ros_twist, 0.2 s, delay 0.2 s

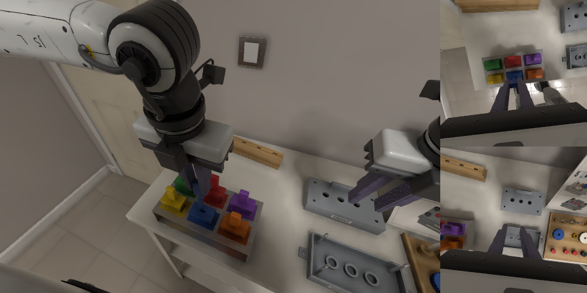R 404 -199 188, 20 -2 -98, -11 -99 0, 34. L 335 123 201, 13 -1 -99, -11 -99 -1, 21. Base. Camera 149 24 502, 70 21 -69, 28 -96 0

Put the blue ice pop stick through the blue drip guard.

right_twist: {linear: {x: 0.000, y: 0.000, z: 0.000}, angular: {x: 0.00, y: 0.00, z: 0.00}}
right_gripper: {position: 0.034}
left_twist: {linear: {x: 0.005, y: 0.000, z: -0.004}, angular: {x: 0.00, y: 0.00, z: 0.00}}
left_gripper: {position: 0.016}
cmd_vel: {linear: {x: 0.000, y: 0.000}, angular: {z: 0.00}}
